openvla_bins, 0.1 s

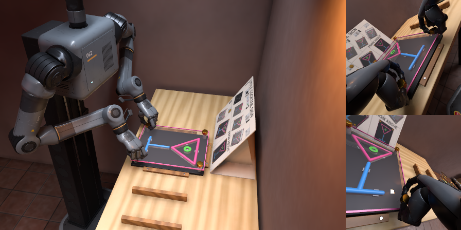R -162 183 1384, -1 80 61, 75 41 -52, 7, tips 16 30 107, 25 64 109, 6 44 69, -13 40 61. L -122 58 1560, -1 80 60, -78 -38 49, 8, tips 16 -30 107, 25 -64 108, 6 -44 70, -13 -40 61. Base. Camera 1006, 1 -81 -59

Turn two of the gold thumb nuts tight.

128 128 129 129 160 151 0 128 127 129 128 129 130 128 128 128 128 128 128 128 129 128 127 161 151 0 128 130 128 128 127 128 128 128 128 128 128 128 128 128 128
